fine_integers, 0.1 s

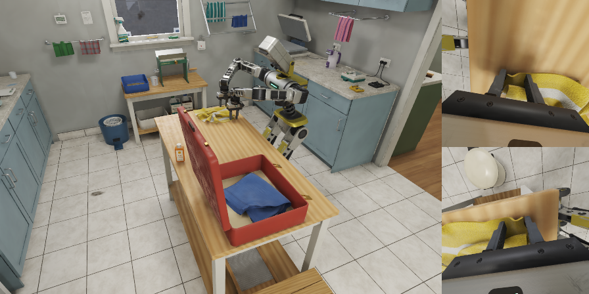R 370 -312 864, 6 0 -100, -100 1 -6, 40. L 379 -93 864, 6 0 -100, 100 -1 6, 40. Base. Camera 1174 1542 1818, -32 -77 -56, -92 39 -1
36954,-31196,86409,-21817,22051,-677,4029,37941,-9339,86428,22056,21795,664,3962,0,0,0

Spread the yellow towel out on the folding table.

36907,-31067,86209,-21850,22061,-595,4025,37895,-9588,86223,22086,21814,597,3957,-8,0,-2
